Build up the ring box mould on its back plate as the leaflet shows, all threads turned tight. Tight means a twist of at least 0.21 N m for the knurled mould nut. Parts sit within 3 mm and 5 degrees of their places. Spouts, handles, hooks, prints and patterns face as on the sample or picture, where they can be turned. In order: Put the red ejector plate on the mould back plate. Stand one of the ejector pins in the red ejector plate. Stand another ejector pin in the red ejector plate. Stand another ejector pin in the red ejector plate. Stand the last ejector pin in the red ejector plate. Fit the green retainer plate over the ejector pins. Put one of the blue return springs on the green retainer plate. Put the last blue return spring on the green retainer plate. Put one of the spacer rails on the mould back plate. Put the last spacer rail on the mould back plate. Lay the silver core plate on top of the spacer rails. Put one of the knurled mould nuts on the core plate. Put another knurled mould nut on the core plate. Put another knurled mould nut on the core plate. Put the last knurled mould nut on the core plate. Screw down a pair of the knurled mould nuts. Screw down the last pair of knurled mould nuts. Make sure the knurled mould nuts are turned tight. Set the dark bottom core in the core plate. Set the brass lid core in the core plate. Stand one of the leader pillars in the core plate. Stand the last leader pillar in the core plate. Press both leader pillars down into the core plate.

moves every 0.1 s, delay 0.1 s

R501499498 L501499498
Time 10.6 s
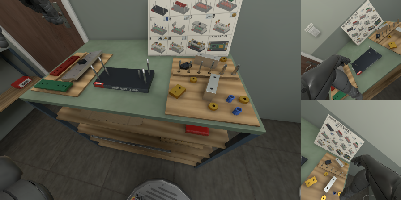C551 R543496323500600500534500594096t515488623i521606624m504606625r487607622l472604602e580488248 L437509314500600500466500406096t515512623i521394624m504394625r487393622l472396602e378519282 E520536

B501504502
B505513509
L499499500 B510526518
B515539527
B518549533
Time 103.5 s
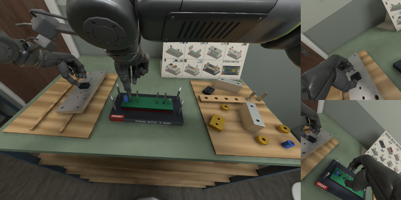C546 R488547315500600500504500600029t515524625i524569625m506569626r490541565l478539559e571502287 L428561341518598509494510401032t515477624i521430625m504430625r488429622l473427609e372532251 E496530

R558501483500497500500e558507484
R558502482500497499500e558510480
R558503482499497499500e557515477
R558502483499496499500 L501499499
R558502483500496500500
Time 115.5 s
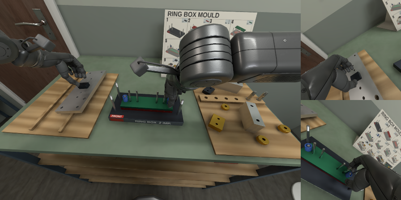C546 R516563316500600500507500600028t515525624i524568625m507569625r490541563l479540557e594513284 L428561341517598509494510401032t515477624i521430625m504430625r488429622l473427609e371533250 E496530

R500495499r500500502l500500502
R500488499
R501479499r500499502
R501473499e499487493
R501472499
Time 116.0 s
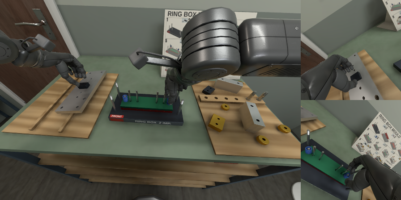C546 R516557316500600500507500600028t515525624i524568625m507569625r490540566l479539559e593511282 L428561341517598509494510401032t515477624i521430625m504430625r488429622l473427609e371532250 E496530

R501475499
R501483499
hold
hold
hold
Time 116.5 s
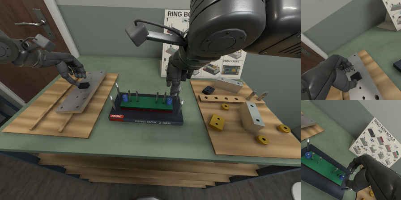C546 R516550316500600500507500600028t515525624i524568625m507569625r490540566l479539559e593508281 L428561341517598509494510401032t515477624i521430625m504430625r488429622l473427609e371532250 E496530

Ri500501500
Rt500496501i500506501m500502500r500500501
Rt500485502i499518502m499511502r500498511l501498506
Rt500472501i498527501m499524502r498513541l501500526
Rt500468498i497527498m498526501r497539553l497523546
Rt500477497i498518497m498526498r497565541l492558539
Ri499511497r499549517l492562517
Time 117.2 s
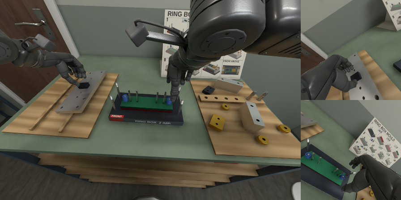C546 R516550316500600500507500600092t515492624i521601625m505598627r487574621l476561607e593508281 L428561341517598509494510401032t515477624i521430625m504430625r488429622l473427609e371532250 E496530

Rr501525501l497539498
Rr500512498l500516494
Rl500507496
R504496498t500509501i500490501m500495500r500498499l500497501
R510489497t500514501i500485501m500489500r500490499l500493504
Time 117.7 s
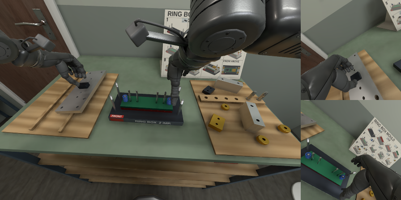C546 R516550316500600500507500600096t515489623i521606624m504606625r487605622l472603603e593508281 L428561341517598509494510401032t515477624i521430625m504430625r488429622l473427609e371533250 E496530

R516487496501497500500t500515501i500485501m500488500r500489500
R520491496501491500500t500512500i500487500m500488500r500489500l500494503
R524499495500485500500t500512500i500487500m500488500r500488500l500493503
R529504494499481500500t500513500i500488500m500488500r500489500l500491502
R533506493500480501500t500505500i500495500m500488500r500488500l500489501
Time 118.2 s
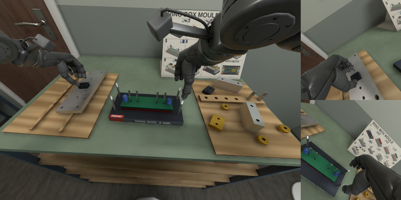C546 R525547314500600500492500600059t515510624i521582625m504587625r488586622l472592608e606513274 L428561341517598509494510401032t515477624i521430625m504430625r488429622l473427609e371533250 E496530

R536507492500480501500t500503500i500496500m500495500r500495500l500489500
R538507492500480500500t500502500m500495500r500495500l500495500e538528467
R538508492500480499500m500497500l500497500
R538507492500480500500t500501500m500499500
R538508492500480500500t500506499i500496499m500498499
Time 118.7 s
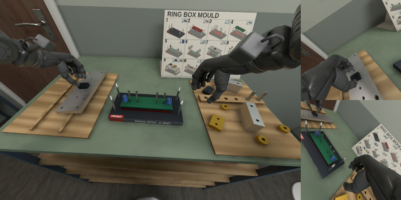C546 R544552310500600500456500590045t515516625i521576625m504577625r488577622l472579609e624528258 L428562341517598509494510401032t515477624i521430625m504430625r488429622l473427609e371533250 E496530

R538507492500480500500t500501500i499500500m500499500 L500499499
R538507492500480500500i500501500
R538507492500480500500
R537508492500480499500
R537508492500479499500
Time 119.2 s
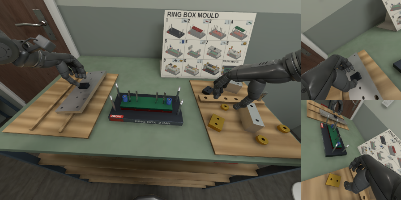C546 R561555307499600500430499572044t515517624i521576625m504576625r488577622l472579609e632540242 L428562341517598509494510401032t515477624i521430625m504430625r488429622l473427609e371533250 E496530

R537507493500479500500
R537507493500480500500
R537507492500480499500
R533506492500482499500
R527505494500485500500
